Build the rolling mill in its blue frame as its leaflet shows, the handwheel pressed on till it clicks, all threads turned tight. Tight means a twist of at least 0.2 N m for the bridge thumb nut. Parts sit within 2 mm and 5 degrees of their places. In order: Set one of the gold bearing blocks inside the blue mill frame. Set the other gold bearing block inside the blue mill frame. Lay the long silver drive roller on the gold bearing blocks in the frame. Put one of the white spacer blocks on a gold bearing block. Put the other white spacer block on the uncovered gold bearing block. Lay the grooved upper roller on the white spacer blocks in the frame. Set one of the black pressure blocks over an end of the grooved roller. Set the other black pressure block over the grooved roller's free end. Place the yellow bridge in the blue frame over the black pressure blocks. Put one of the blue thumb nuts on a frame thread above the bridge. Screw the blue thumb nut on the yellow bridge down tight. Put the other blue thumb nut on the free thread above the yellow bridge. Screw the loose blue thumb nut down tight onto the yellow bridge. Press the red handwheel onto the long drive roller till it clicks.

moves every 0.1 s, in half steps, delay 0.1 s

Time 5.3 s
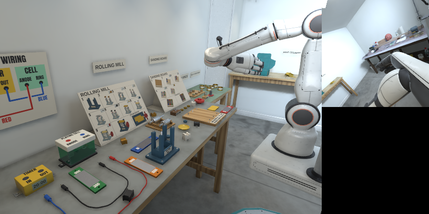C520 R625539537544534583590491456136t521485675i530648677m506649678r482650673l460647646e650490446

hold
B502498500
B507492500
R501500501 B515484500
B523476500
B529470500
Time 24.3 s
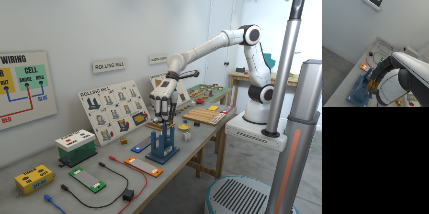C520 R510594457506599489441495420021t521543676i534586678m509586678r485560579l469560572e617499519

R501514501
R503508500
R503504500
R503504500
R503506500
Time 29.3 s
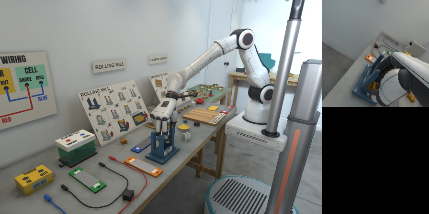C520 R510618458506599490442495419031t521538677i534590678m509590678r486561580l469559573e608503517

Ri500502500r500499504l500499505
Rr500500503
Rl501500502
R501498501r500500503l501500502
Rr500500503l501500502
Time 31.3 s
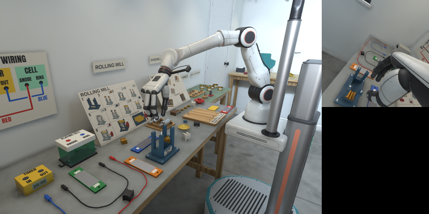C520 R497588462505599489434495425038t521536677i534596678m509596678r486557594l470556585e612501519

R412536527500520503500
R412542530500522503500
R415546528498522504500
R415548528500522506500
R418550525500522506500
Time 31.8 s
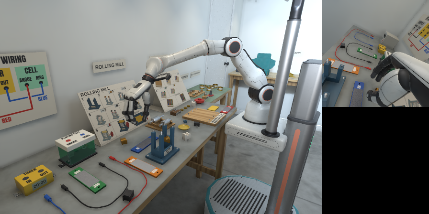C520 R472599469503599488421495439038t521536677i534596678m509596678r486557594l470556585e594513518

R419554526500522506500
R429558523500520503500
R444556518500516503500
R464546511500510506500
R484534506
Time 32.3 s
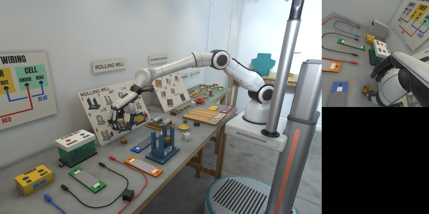C520 R453615475501599487411495454038t521536677i534596678m509596678r486557594l470556585e580530518

R496516501501502504500
hold
hold
hold
R507520502
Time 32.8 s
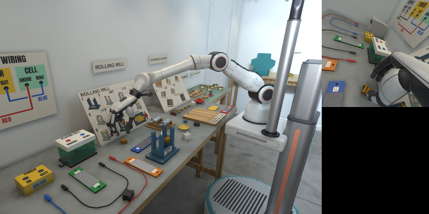C520 R451618476499599488411494455038t521536677i534596678m509596678r486557594l470556585e579532518

R511544501500502503500
R510554502
R506544500
R503528500500500500500
R503514500
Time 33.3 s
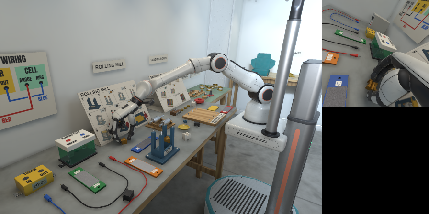C520 R452629476498599488411493456038t521536677i534596678m509596678r486557594l470556585e578533517

R503502500
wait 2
Rt500506500i500496500m500495500
hold
Rt500506500i500496500m500495500
Rt500505500i500496500m500495500
